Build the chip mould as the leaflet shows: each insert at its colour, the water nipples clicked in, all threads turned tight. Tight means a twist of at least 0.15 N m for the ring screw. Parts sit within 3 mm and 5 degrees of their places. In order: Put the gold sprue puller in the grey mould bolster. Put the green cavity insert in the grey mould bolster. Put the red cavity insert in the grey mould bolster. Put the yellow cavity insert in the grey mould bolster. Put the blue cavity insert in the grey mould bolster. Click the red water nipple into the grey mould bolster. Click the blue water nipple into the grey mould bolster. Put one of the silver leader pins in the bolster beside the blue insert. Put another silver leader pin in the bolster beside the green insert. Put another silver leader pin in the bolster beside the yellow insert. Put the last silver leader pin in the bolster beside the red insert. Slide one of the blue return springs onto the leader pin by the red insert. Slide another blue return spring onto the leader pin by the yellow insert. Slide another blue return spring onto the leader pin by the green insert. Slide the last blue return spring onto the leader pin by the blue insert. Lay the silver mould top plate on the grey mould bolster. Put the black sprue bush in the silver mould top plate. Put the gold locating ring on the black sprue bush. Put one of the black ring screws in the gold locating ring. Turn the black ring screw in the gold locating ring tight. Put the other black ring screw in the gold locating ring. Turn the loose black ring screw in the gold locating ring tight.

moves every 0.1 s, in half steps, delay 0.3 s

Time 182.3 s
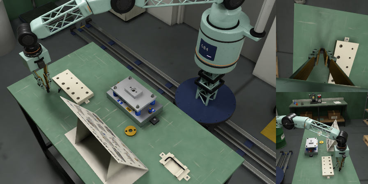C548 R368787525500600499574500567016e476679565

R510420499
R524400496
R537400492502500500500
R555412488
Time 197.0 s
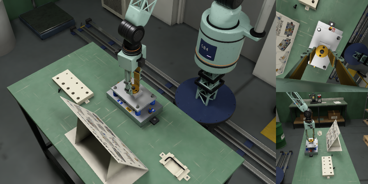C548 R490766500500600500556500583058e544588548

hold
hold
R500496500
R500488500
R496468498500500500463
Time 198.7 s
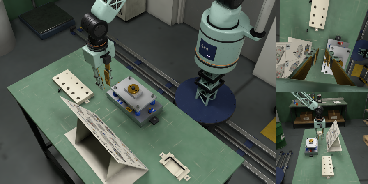C548 R449756494502600500573498568031e525603549

R400562490499516506500
R411572491499514506500
R427584493499512506500
R447586493497510506500
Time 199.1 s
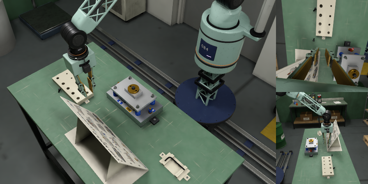C548 R428766492502600501581497558031e511621546

R467576495
R484554500
R494536501498500504500
R498524500
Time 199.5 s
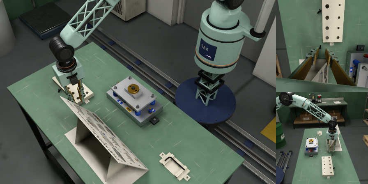C548 R416782490502600501585498553031e502638543

R500512500
R500506500
R500504500
hold
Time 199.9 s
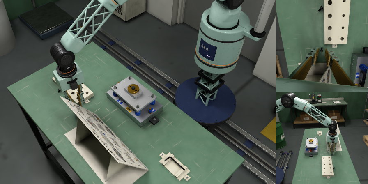C548 R415788490501600500585499553031e500641543

hold
hold
R498512500500498500497
R496526500500496500500
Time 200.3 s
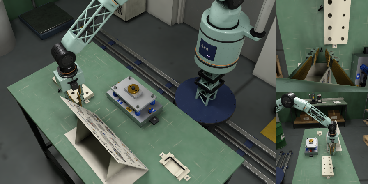C548 R415788490500600500585500553031e501641543

R496532500
R500528500
R500518500
R500514500
hold
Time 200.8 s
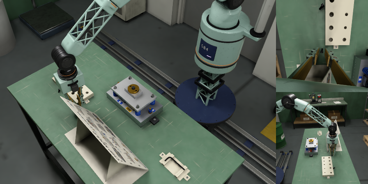C548 R415793490500600500584500554028e499645542

R500504500
hold
R500502500500500500472
hold
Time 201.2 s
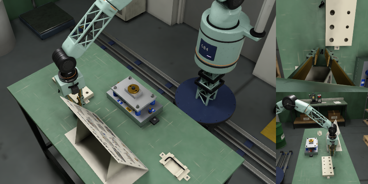C548 R415795490500600500584500554028e499646542

hold
hold
hold
hold
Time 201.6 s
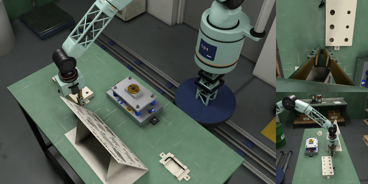C548 R415796490500600500584500554012e499646542

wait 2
R500492500
R502480502
R507452505
R513430513
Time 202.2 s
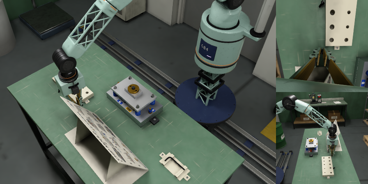C548 R415795490500600500584500554012e499646542

R536424533
R557440550
R575468565
R579496568502498498500
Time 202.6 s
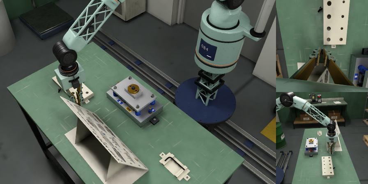C548 R418783494499600500584501554012e503633545

R568538559
R553564545
R529572525
R513558511
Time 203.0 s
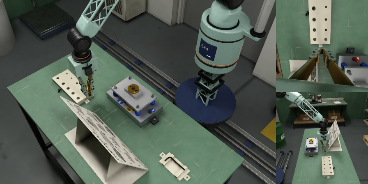C548 R434782507497600498583503555012e510617552

R504538504
R502524500
R500510500
R500506500
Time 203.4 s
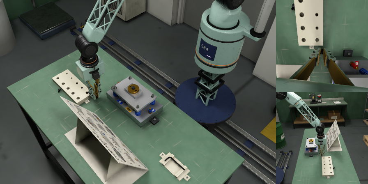C548 R437794511500600500583500555012e507623551

R500504500
hold
hold
hold
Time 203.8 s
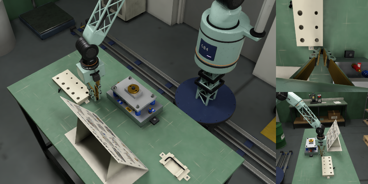C548 R437796511500600500583500555012e507624551

R500500500500500500511
hold
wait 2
R500490500
R500474500
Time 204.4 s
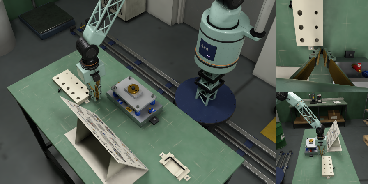C548 R437796511499600500583500555023e507624551

R500446500500500500508
R500418500
R500398500
R500392500502500500500
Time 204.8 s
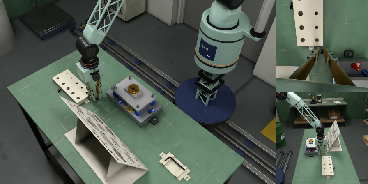C548 R438792511499600500583501555026e509620552

R500392498504500500500
R502390498506500501500
R502390498508500501500
R502390498510500503500
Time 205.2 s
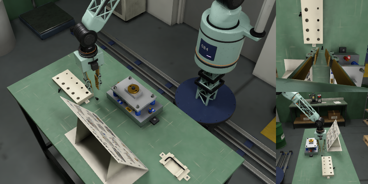C548 R438771511498600500583501555031e517607556

R500392496513500505500
R502390496515500507500
R503388494521500510500
R505390491530502515500
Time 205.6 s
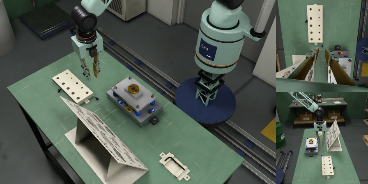C548 R438748510495600505583501555031e526596558

R507414485543502524500
R510452483555502530500
R510498479560500536500
R508548481558500536500
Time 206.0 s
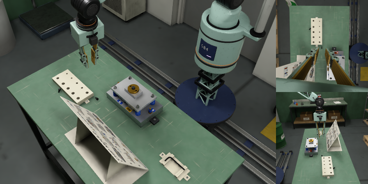C548 R439725509486597519584501555031e537590553

R506588483549500531500
R505612485536500522500
R505614493526500515500
R504612496517498512500
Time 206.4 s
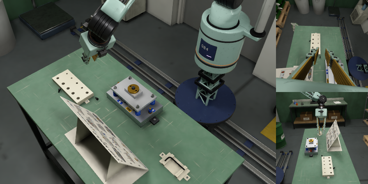C548 R441727505466579551584500555031e540603531

R502614496513498509500
R504612498
R502612498504498504500
R500608500
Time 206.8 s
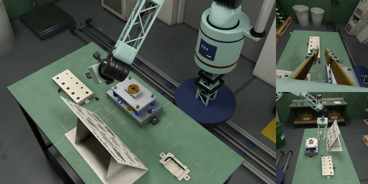C548 R442753504459564565584499554031e536622517

R502596498500498502500
R500572500
R502550500
R500532500
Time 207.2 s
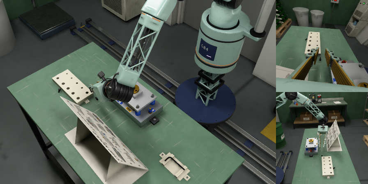C548 R442773503458561567584499554031e531638509

R500518502
R500510500
R500506500
hold
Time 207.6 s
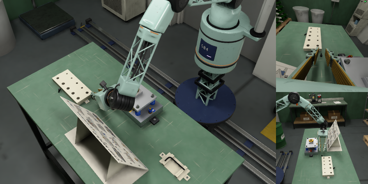C548 R442783503457561566584500555031e530643507

hold
hold
hold
R493512513500498500497
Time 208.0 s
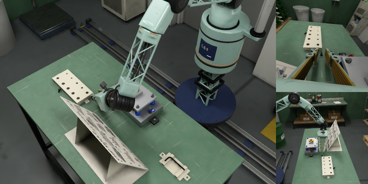C548 R442784503457562566584500555031e530644507

R488526523500496500497
R488540523500494500497
R495542513
R500534504
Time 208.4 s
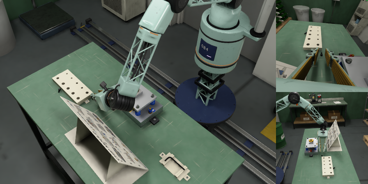C548 R441786505456562565583500556031e528644508

R500524500
R500514498
R500508500
hold
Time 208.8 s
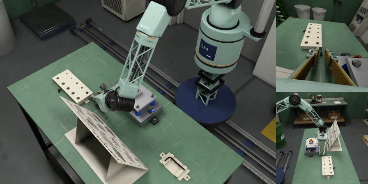C548 R440793508455561565582500557028e526649507

hold
hold
R500500500500500500472
hold
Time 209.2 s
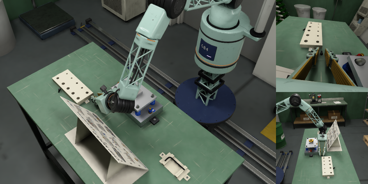C548 R440795508455562564582500558028e526649507

hold
hold
hold
hold
hold
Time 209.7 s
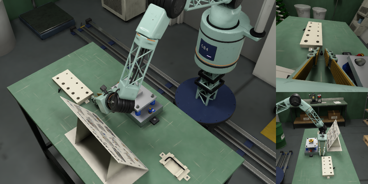C548 R440795508455562564582500558012e526649507

hold
R500490500
R500476500
R502448500498500498500
R506424499496500496500
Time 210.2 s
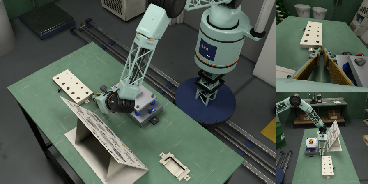C548 R440795508455562564582500558011e526649507

R514406499491500493500
R520402500485500488500
R530410501478500480500
R538422502471500477500
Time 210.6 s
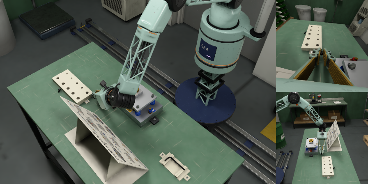C548 R441783508454563562581500559011e530635512

R548436501465500471500
R559450502456500462500
R564462501449498457500
R562474500449498457500
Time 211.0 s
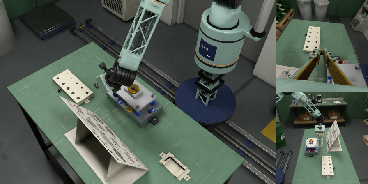C548 R448765508461577550580501560011e537610527

R558484498452498461500
R554494498456498462500
R552494501458496462500
R550496499458496464500
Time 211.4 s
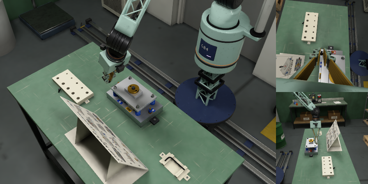C548 R461758508482596522578501562011e540592547

R550500499458496464500
R552504499458498462500
R546506499462498466500
R536508500467496471500
